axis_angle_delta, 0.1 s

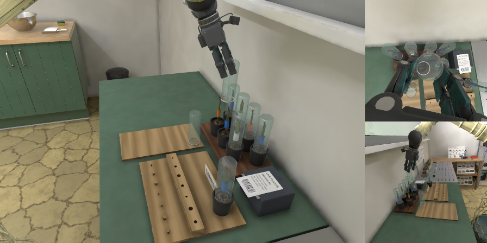R 839 -395 339, 23 -36 -91, -85 -53 0, 45. Base. Camera 133 -760 644, 66 51 -55, 62 -79 1

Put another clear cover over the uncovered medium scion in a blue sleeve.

position: 0.5 -0.6 -1.1; rotation: -0.44 -0.87 0.23 0.5; gripper: 4.3
base: 0.0 0.0 0.0
